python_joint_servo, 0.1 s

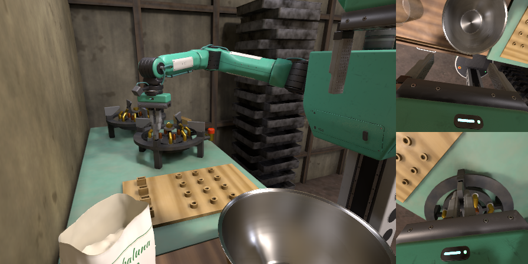R joints 108 50 -109 87 -79 85 -19, 650 -358 170, 0 0 -100, 80 -60 0, 9. L joints 137 51 -112 105 122 -98 50, 507 277 377, 0 0 -100, 0 -100 0, 110. Torso joints 571. Base. Camera 828 445 420, -38 -87 -32, -92 40 0
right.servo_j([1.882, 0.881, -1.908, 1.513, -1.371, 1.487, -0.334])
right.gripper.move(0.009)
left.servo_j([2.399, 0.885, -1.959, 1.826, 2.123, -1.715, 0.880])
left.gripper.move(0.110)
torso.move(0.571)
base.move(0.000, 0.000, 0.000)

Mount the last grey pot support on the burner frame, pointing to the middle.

right.servo_j([1.868, 0.882, -1.911, 1.516, -1.380, 1.473, -0.332])
right.gripper.move(0.000)
